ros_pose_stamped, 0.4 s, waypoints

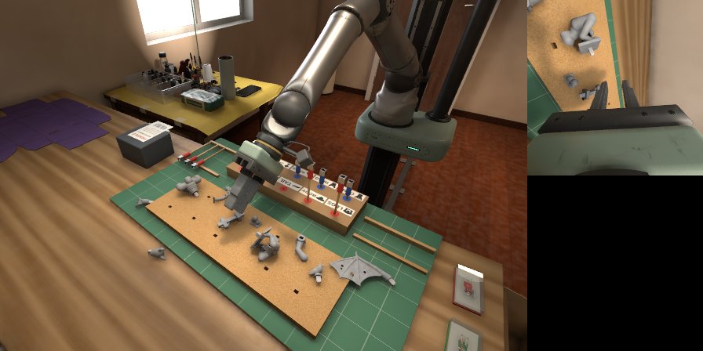R 815 -135 101, 74 -11 -67, 66 -11 75, 26. Base. Camera 1122 138 491, -66 -44 -61, -56 83 0
pose: {position: {x: 0.8154, y: -0.1346, z: 0.1014}, orientation: {x: 0.693, y: 0.594, z: 0.268, w: 0.308}}
gripper: {position: 0.0264}
base: {forward: 0.0000, left: 0.0000, turn_left: 0.000}

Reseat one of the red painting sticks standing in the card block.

pose: {position: {x: 0.7695, y: -0.0913, z: 0.1234}, orientation: {x: 0.557, y: 0.744, z: 0.182, w: 0.321}}
base: {forward: -0.0002, left: 0.0000, turn_left: 0.000}
